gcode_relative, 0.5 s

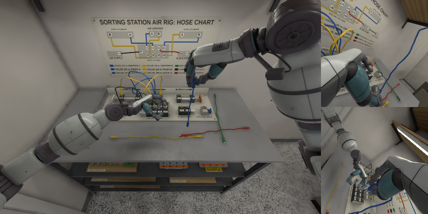R 501 -124 412, 35 9 -93, 30 93 20, 0, tips 18 50 152, 36 70 156, 8 62 152. L 579 -22 179, -21 -89 -40, -95 28 -12, 28, tips 24 -25 133, 25 -92 135, 8 -54 93. Base. Head 0 45. Camera 118 1 665, 71 0 -71, 0 -100 0

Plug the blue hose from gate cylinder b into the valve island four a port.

T2 G91 G1 X38.4 Y-65.3 Z12.8 A-10.8 B-1.0 C-6.8 S28.6
